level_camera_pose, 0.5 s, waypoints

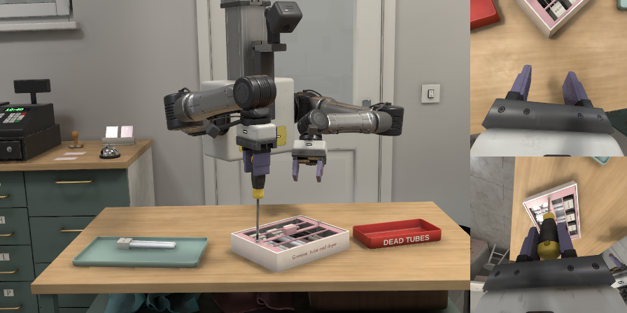R 40 274 1237, 0 100 0, -47 0 88, 31. L 194 370 1553, -19 76 -62, -96 -1 28, 56. Base. Camera 496, -1 19 98, 100 3 0
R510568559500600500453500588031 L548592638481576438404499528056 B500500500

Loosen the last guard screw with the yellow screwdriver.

R510569560500600500400500503021 L549593638
